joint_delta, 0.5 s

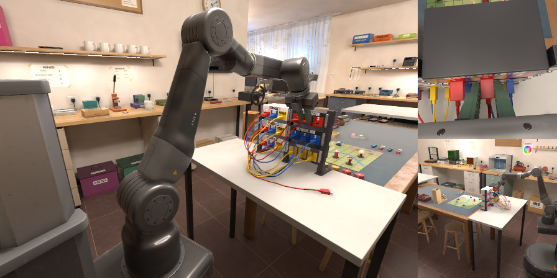R joints 13 33 61 -3 55 6, 688 -225 225, 48 -16 -86, -31 -95 0, 19. Torso joints 330. Base. Camera -196 -368 399, 78 55 -30, 58 -82 0

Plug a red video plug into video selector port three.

R499494503495502507512 B500500500
